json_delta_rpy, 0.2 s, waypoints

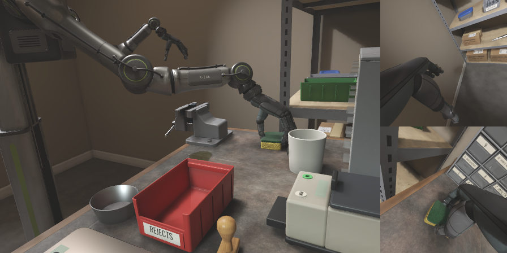R 826 -486 23, 0 0 -100, 83 -55 0, 50, tips 18 19 149, 25 87 150, 5 86 149, -15 82 145, -33 83 130. L 689 496 288, 0 0 -100, -100 0 0, 114, tips 18 13 147, 25 -124 148, 5 -124 149, -15 -125 145, -33 -123 122. Camera 368 -1253 337, 20 94 -28, 97 -23 -8

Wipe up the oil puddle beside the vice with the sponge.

{"right": {"position": {"x": -37.3, "y": 26.5, "z": -1.9}, "rotation": {"roll": 0.1, "pitch": 0.0, "yaw": 0.0}, "grip": 0.30, "thumb": {"thumb_x": -0.4, "thumb_y": 5.9, "thumb_z": -0.9}, "index": {"index_x": 0.1, "index_y": -2.4, "index_z": -0.6}, "middle": {"middle_x": 0.1, "middle_y": -1.9, "middle_z": -0.5}, "ring": {"ring_x": 0.2, "ring_y": -2.2, "ring_z": -0.4}, "little": {"little_x": 0.1, "little_y": -0.1, "little_z": 0.0}}, "left": {"position": {"x": -0.6, "y": 0.3, "z": 0.3}, "rotation": {"roll": 0.0, "pitch": -0.1, "yaw": 0.0}}}
